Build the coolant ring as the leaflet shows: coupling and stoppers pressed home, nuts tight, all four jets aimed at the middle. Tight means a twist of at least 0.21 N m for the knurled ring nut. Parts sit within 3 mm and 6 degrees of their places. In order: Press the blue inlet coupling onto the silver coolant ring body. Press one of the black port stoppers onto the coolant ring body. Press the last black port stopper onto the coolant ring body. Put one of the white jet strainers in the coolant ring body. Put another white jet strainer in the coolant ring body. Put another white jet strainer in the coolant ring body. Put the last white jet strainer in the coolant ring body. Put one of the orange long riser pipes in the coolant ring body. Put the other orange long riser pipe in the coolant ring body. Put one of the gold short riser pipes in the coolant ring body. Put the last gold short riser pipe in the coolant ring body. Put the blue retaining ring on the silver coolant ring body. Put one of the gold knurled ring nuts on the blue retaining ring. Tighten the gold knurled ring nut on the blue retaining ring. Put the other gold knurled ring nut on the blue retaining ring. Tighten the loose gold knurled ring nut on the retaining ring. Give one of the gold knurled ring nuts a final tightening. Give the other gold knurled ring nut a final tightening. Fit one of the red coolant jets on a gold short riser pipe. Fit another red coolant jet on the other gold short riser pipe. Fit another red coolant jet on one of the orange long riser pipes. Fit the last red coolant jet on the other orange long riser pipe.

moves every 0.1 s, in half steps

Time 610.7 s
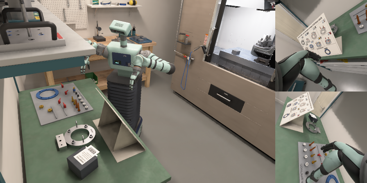C529 R402655599500600500474500404081t513490603i520589604m505589605e350614669 L497667567500600500526500596080t513510603i518411604m503410605e572646609

R499498503 L499496503
hold
Ri501500500
R501496502m501500500 L501498502
Ri502500500m502500500
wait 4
R498500504i500499500 L499492503
R487512510t500506501i500491501m500494500 L499472503500496500500
R474526515t500511501i500486501m500488500 L502450503500492500500
R463538519t500511501i500486501m500488500 L502428503500490500500
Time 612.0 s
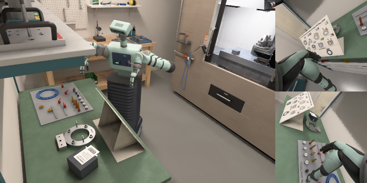C529 R399659601500600500474500404070t513497605i520578605m505582605e348616672 L498660567500600500522500597080t513510603i518411604m503410605e571642609

R453550523t500512500i500488500m500488500 L506412506500488500500
R446558527t500512500i500491500m500488500 L531414517500486500500
R441562529t500510500i500496500m500490500 L560426528500486500500
R441564529t500505500i500497500m500495500 L585452539500486500500
R443564528t500501500i500499500m500499500 L599478544499484498500
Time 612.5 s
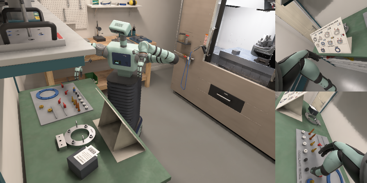C529 R383677608500600500474500404045t513510605i520568606m505568605e341623686 L512642573499600500509500600080t513510603i518411604m503410605e578627617

R446560526t500507499i500495499m500497499 L604494544500484500500e571480595
R449556524t500501500i500499500m500499500 L604498544502484499500
R453552523t500504500i500497500m500497500 L604500544502484499500
R458546520t500499500i500501500m500500501 L600498546502484499500
R468540516t500499500i500501500 L593494546501486497500
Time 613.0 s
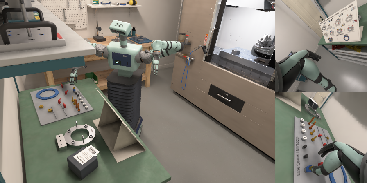C529 R370692614500600500474500404040t513513604i520565605m505566605e339627698 L540642585500600500494500600080t513510603i518411604m503410605e593613654

R476536514m500501500 L587494540499488498500
R486530508 L579498533500488500500e493482592
R495524503 L570500529502488499500e495496567
R500514500 L558498524502490499500e495502551
L547498521502494499500e499508535
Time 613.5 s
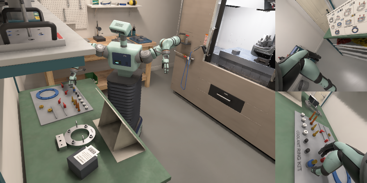C529 R367699615500600500474500404042t513512604i520566605m505567605e339629699 L559642593499600500484500599080t513510603i518411604m503410605e591607680

L526498513e503508517
L508496507499498498500e501502502
hold
hold
hold
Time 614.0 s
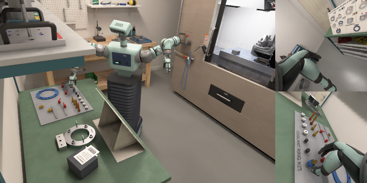C529 R367699615500600500474500404042t513512604i520566605m505567605e339629698 L561642594500600500483500599080t513510603i518411604m503410605e592608682

hold
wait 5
R499494503 L502496503
hold
L499496503
L499496503
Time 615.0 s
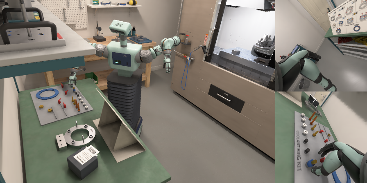C529 R367699615500600500474500404042t513512604i520566605m505567605e339629699 L561642594500600500483500599080t513510603i518411604m503410605e592608683

hold
R501500502t500503500i500497500m500497500
R500512500t500504500i500498500m500498500
R500524500498500501500t501515498i500493499m500493498
R500530500t500502500i500499500m500499500
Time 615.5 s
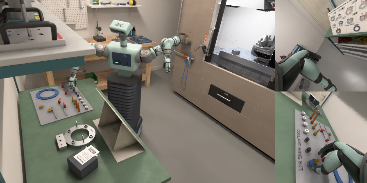C529 R367703615500600500474500404030t513520604i520562605m505562604e339630698 L561642594500600500483500599080t513510603i518411604m503410605e592608683

R501528502t501510498i500494499m500494499
R501524502t499495501i500501501m500501501
R501516502
R499508503
Ri500501500
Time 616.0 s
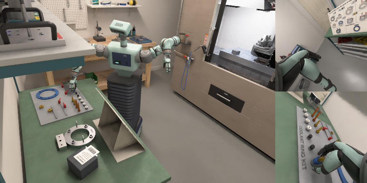C529 R367708615500600500474499404033t513517605i520562606m505562605e338633696 L561642594500600500483500599080t513510603i518411604m503410605e592608683

hold
Rt500499500
Rt500504500i500496500m500497500
Rt500506500i500494500m500495500
Ri500494500m500495500
Rt500505500i500494500m500495500
Rt500505500i500494500m500495500
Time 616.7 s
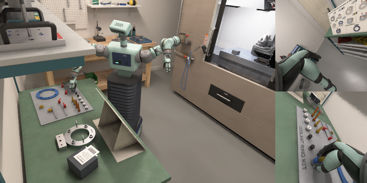C529 R367708615500600500474499404021t513523605i520555606m505557605e338633696 L561642594500600500483500599080t513510603i518411604m503410605e592608683

Ri500494500m500495500
Rt500499500i500493500m500495500
Ri500499500m500495500
Rt501509497i499495498m500497498
Rt502519494i499493497m500496497
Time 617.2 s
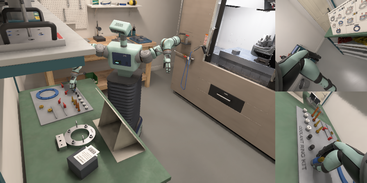C529 R367708615500600500474499404016t513523605i520551606m505552605e338633696 L561642594500600500483500599080t513510603i518411604m503410605e592608683

Rt502522493i498491497m500495497
Rt502516496i499493498m500495498
Ri498492497
hold
hold
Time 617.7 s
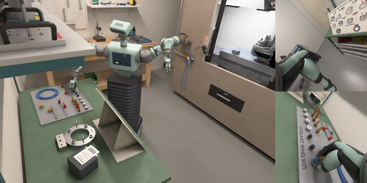C529 R367708615500600500474500404015t513525604i520552606m505553605e338633696 L561642594500600500483500599080t513510603i518411604m503410605e592608683

R501494502
R501486502
R501470502
R500452500
R500432500
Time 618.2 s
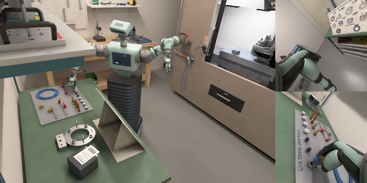C529 R367700614500600499473499404015t513525604i520552606m505553605e339630697 L561642594500600500483500599080t513510603i518411604m503410605e592608683

R500416500
R500406500t502515495i499491497m499493497
R499398498t502517494i498490497m499492497
R499394498t502519493i498489496m500491496
R499394498t502520493m500491496
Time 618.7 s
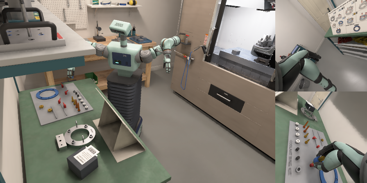C529 R367674614500600499474499404014t513526604i520552606m505553605e340622703 L561642594500600500483500599080t513510603i518411604m503410605e592608683

R499396498i498488496
R497398499
R498404501
R500412500
R500422500
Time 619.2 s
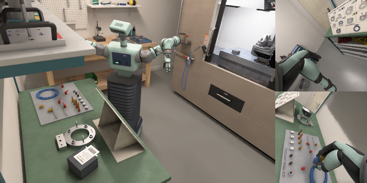C529 R366648613500600499474499404014t513526604i520552606m505553605e342618703 L561642594500600500483500599080t513510603i518411604m503410605e592608683

R500432500e506482487
R500442500
R500452500
R501472502
hold
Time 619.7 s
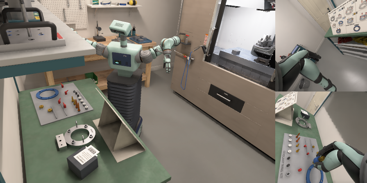C529 R367636613500600500474500404014t513526604i520552606m505553605e343615700 L561642594500600500483500599080t513510603i518411604m503410605e592608683

hold
hold
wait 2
B503502500
B508507500
B513512500
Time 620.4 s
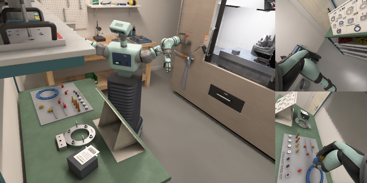C529 R367636611500600499474499404014t513526604i520552606m505553605e344615698 L562641592500600499483501599080t513510603i518411604m503410605e593608681

B518517501
B523521501
B528526501
B532530501
B536533501
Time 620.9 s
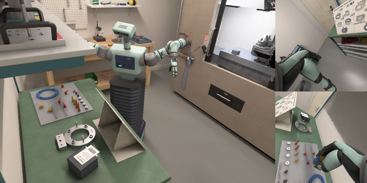C529 R377637592500600499474499403014t513526604i520552606m505553605e352615682 L572642574500600499483501599080t513510603i518411604m503410605e601608664

B540536501
R502496499 B543540501
B546542501
B549544501
B550546501
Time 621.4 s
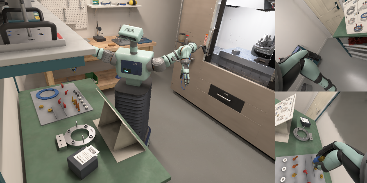C529 R393636561500600499474499403014t513526604i520552606m505553605e367615652 L588642544500600500483500598080t513510603i518411604m503410605e616608636

B551548501
B552548501
B552548502
B552548502
B551546501
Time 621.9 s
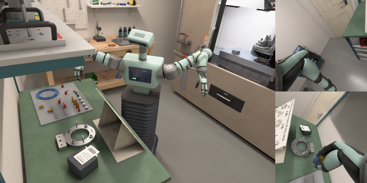C529 R412636526500600500475499403014t513526604i520552606m505553605e386615617 L607642509500600500482500598080t513510603i518411604m503410605e635608602

B549545501
B547543501
L498496505500500500500 B545541501
B541538501
B537535501
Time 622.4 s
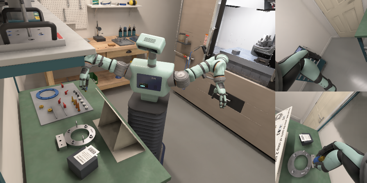C529 R429636496500600500475500403014t513526604i520552606m505553605e402615586 L624642480500600500482500598080t513510603i518411604m503410605e651608572

B534531501
B530527501
B525523501
B520518500
B515513500
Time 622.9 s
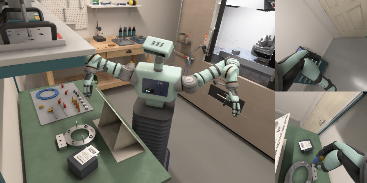C529 R438636478500600500475500403014t513526604i520552606m505553605e412615567 L633642463500600500481500598080t513510603i518411604m503410605e661608554

B509509500
B504504500
hold
hold
hold
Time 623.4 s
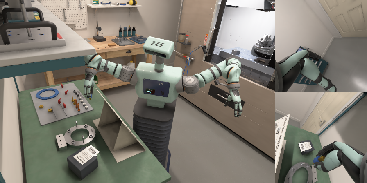C529 R439636477500600499475499403014t513526604i520552606m505553605e413615564 L634642462500600500481500598080t513510603i518411604m503410605e663608551

hold
hold
hold
hold
hold
